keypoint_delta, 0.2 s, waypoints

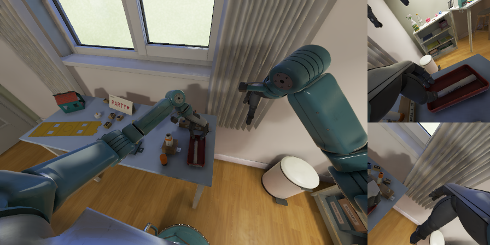R 238 301 345, 0 100 0, 29 0 96, 96, tips 15 -12 123, 21 106 124, 4 106 125. L 68 486 365, -1 98 -19, -100 -1 0, 21, tips 15 -29 125, 24 -64 125, 6 -65 125. Base. Camera 548, 0 73 69, 100 0 0

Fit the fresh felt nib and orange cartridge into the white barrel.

R500500500 L506483511498500499505501513t500501500i500501500m500500501 B500500500
